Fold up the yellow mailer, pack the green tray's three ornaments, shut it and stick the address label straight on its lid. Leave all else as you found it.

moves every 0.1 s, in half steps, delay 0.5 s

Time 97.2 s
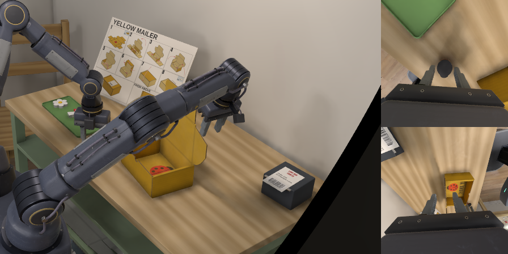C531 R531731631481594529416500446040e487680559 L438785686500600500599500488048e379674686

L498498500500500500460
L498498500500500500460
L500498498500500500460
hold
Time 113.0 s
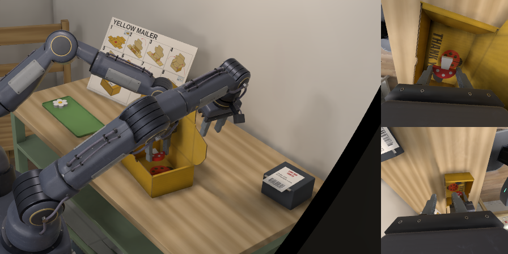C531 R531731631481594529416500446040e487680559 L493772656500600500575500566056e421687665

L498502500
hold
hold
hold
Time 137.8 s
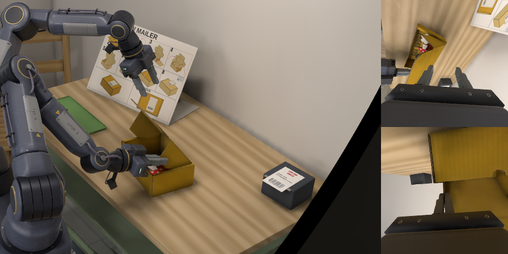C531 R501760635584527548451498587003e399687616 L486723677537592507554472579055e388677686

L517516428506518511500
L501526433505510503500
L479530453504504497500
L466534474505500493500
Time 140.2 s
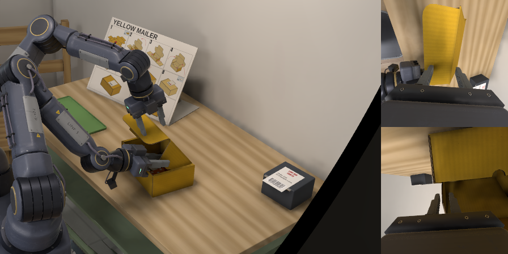C531 R501760635584528547451498587023e399686616 L490740646525596515582471549055e407681675

R463486477498498513500
R434476454495496525500
R456484429492494532500
R505502420490494532540
R544514424490496534540e646412400
R560520443490496534540
R569522491490494532540
R570524537491494528540
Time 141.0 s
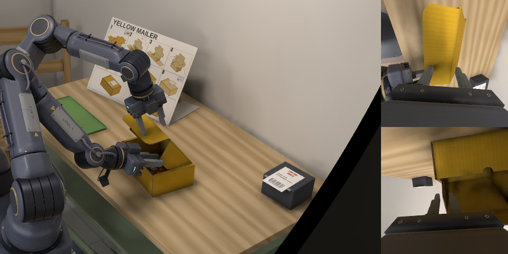C531 R494757630580536548450495587023e397676605 L490740646525596515582471549055e407681675

R562528557493496526532
R545534552494498524500
R520538531496498513500
R505538513
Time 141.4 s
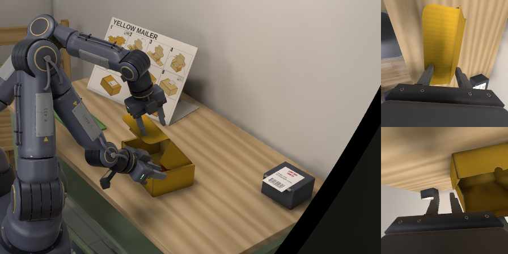C531 R500760616566558547449489585034e424657584 L490740646525596515582471549055e407680675

R496524503
hold
hold
hold
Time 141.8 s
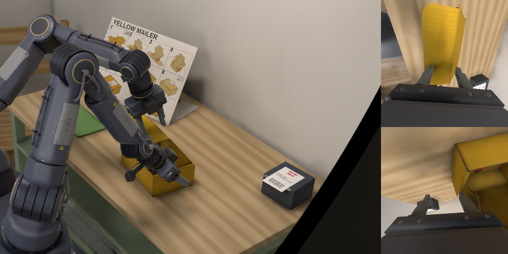C531 R513766625552572546449483585079e446658577 L490740646525596515582471549055e407680675

L503520504506496491495
L505538507514494479500
L506540511517496472500e487494505
L508532511517500472500
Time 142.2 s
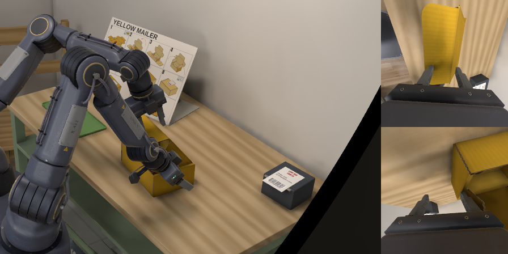C531 R515770627551572547449481584080e450660579 L490740646525596515582471549055e407680675

L511532512517500474500
L510530510517500474500
L508528509516500477500
L503528506514500479500
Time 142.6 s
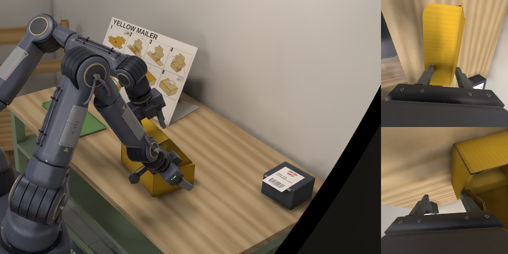C531 R514770627551572548449480584080e450660579 L490742646529594519580466549055e406680675

L496532499511500484500
L491536496508500486500
L489534494504500491500
L489530494503500495500
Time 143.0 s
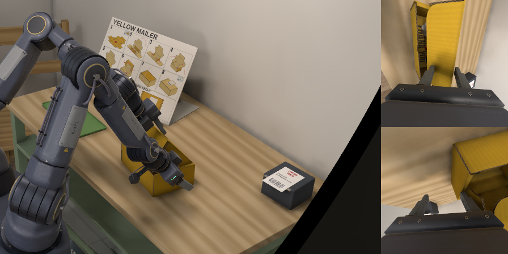C531 R515770627551572548449480584080e450660579 L493750648548582530570443544050e405678675

L489528494
L487526494500498502506
L482508493494498511500
L478490490486500523500
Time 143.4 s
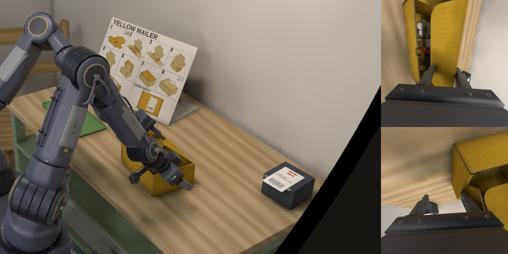C531 R514770627551572548449480584080e450660579 L492756648558573537562431538051e406678673

L479484488481500530500e483500518
R495510497492498500500 L483492487481500530500e496510519
R500490490482490493500 L488514492487500519500
R505466483475480487460 L491536494
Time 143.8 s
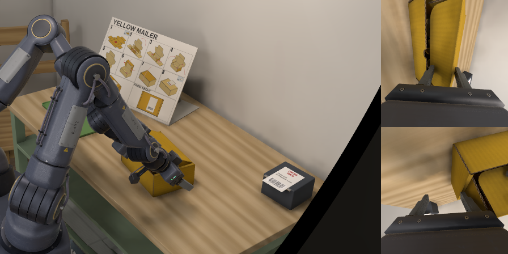C531 R514770627551572548449480584080e450660579 L490762646560571538560429537051e409679672

R510450480475474485460 L493550497
R519450480477474486460 L498550498
R531456480479476486500 L498544498
R537458481479474484500 L498536498
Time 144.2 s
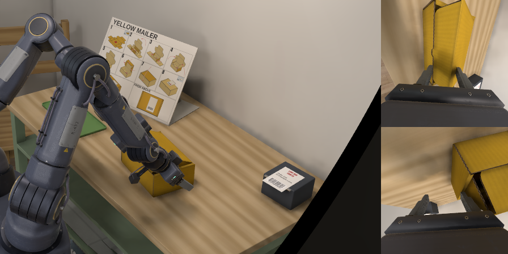C531 R515770627550572548449480584080e450660578 L486760644545585529572447545057e406679675

R539460480479474484460 L498520500
R541458478479474484471 L498502500498500500500
R542458477479474484500 L494468501485502505500
R539460480481476485500 L490436502471506510460e447492543
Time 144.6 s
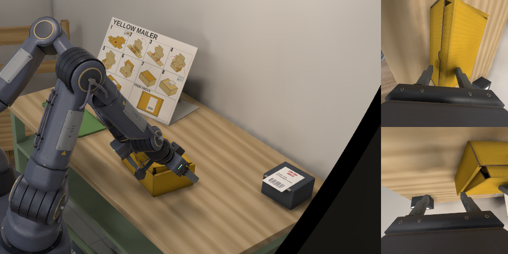C531 R517761623550575544434500575080e449657567 L485769643542586527573450546057e409682675

R522474490488486490500 L491424514465508511460e439500555
R506490497495494497500 L497434527465506511460e449512555
L507446546465506511500e460528557
L514462560465506511460
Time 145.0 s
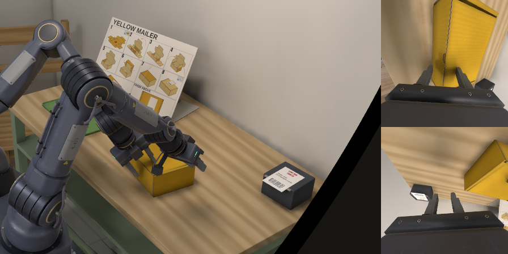C531 R526753619550576541422519560025e455657552 L485773643542586527573450546057e411684675

L516472572465508511470
L517474576463508511500
L519476576465506511500
L518480570469506510500
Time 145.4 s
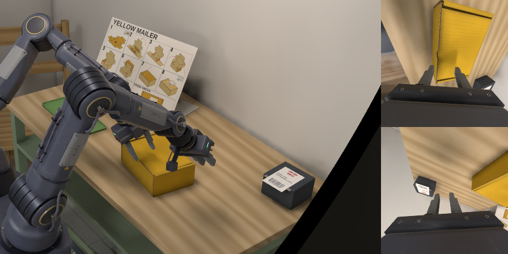C531 R532748616551576539418530549024e457658546 L484761645537592508578464551052e400683685

L511486545481504506500
L503496516492502502500
L498498498
hold
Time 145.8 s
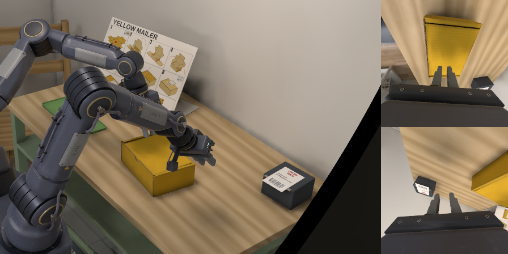C531 R532748616551577540418530548024e457658546 L487753661528593478583488554004e396694696

hold
R502500502500498498500
R511502506499492494500
R523506512498484488500
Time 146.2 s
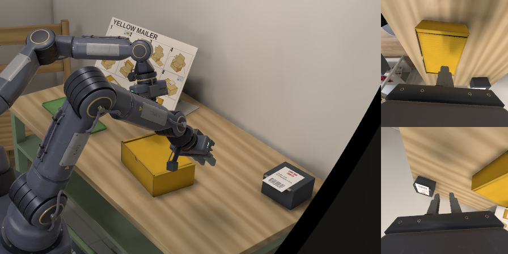C531 R532748616551577540418530548024e457658546 L490750670523590463585500553000e398701698

R534508518496476480500
R545512522493470473500
R555514522492466467500
R563518520491462463500
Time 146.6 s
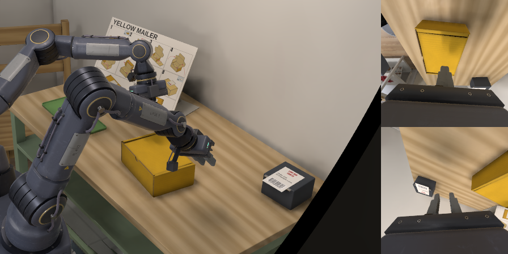C531 R532748617551576540417530548024e457658546 L490750670523590463585500553000e398701698

R567520518492460457500e561540509
R569522511491460453500e562546506
R572522502490466449500e564550502
R566520495490470447500e562554494
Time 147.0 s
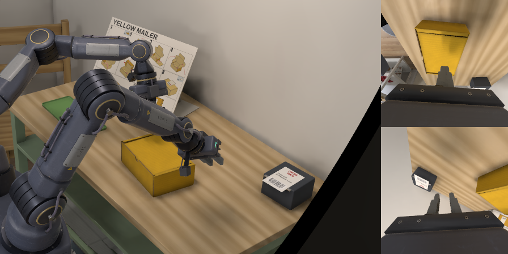C531 R539750620554571546416542533024e463661549 L490750670523590463585500553000e398701698

R563518488490474447500e557554489
R555516481490480451500e548552487
R548514476491486455500e542550486
R538510476493492463500e533544483
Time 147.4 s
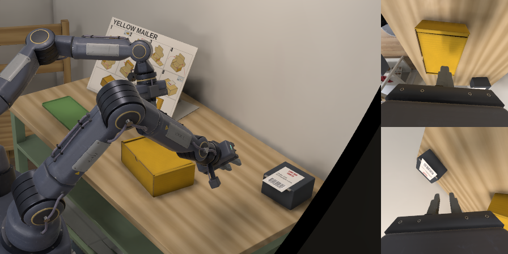C531 R553754624558557557427568506024e475669551 L490750670523590463585500553000e398701698

R528506478494496471500e526534487
R519504482496498478500e518524490
R509500492498498488500
hold
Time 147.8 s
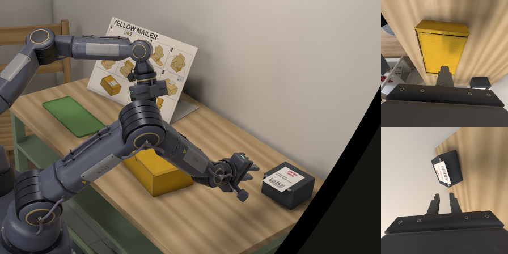C531 R567759622564539566458590488024e487680549 L490750670523590463585500553000e398701698

hold
hold
R498498498
R498500498
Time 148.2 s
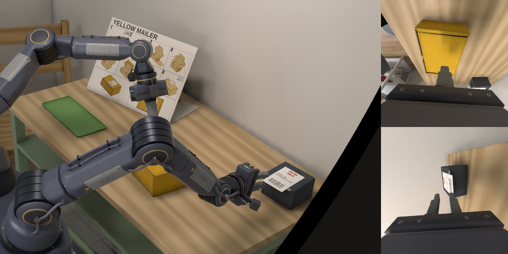C531 R574761618569527567480596482024e492687546 L490750670523590463585500553000e398701698

R505516507507502493500
R518538519517502482500
R526546528519500480500
R530536529513500485500
R528518529509500492500
R523506526
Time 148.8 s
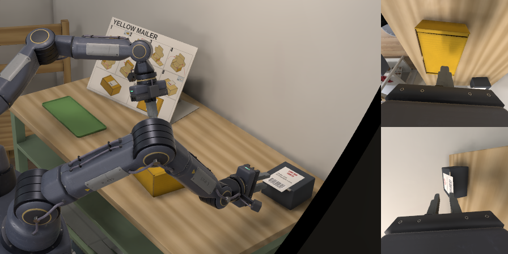C531 R575761617569526567481597482024e492687545 L490750670523590463585500553000e398701698

R513500516
hold
hold
R498498498500502498476
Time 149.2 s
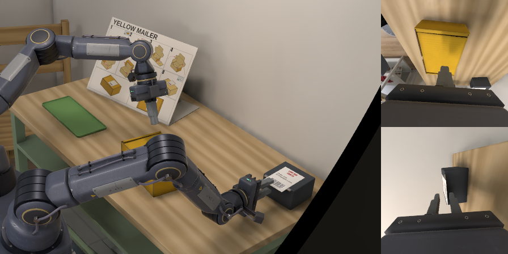C531 R580769622572511569492599492024e501701550 L490750670523590463585500553000e398701698

hold
R498498500500500500500
hold
hold
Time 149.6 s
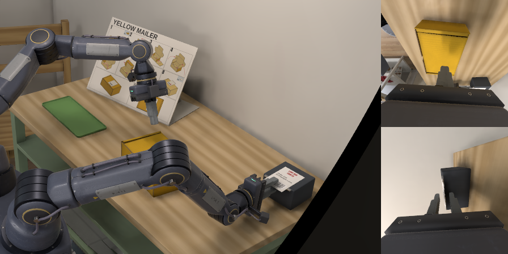C531 R584770626572509569493600494024e502706553 L490750670523590463585500553000e398701698

hold
hold
R493486497
R490464492
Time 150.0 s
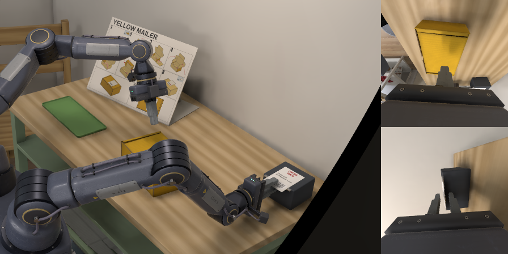C531 R584771626572508569494600494015e502706553 L490750670523590463585500553000e398701698

R486446489
R486442489
R491462494
hold
